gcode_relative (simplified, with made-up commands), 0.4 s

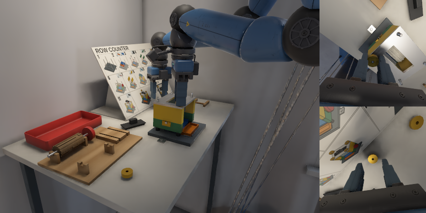R 542 -147 64, 1 0 -100, -56 -83 -1, 43. L 355 68 132, 0 0 -100, 52 -85 0, 25. Base. Camera 129 626 326, 44 -83 -34, -88 -47 2

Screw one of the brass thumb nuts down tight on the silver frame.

T1 G91 G1 X0.0 Y0.0 Z0.0 A0.0 B0.0 C0.0 S43.8
T2 G91 G1 X0.0 Y0.0 Z0.0 A0.0 B0.0 C-41.8 S40.1
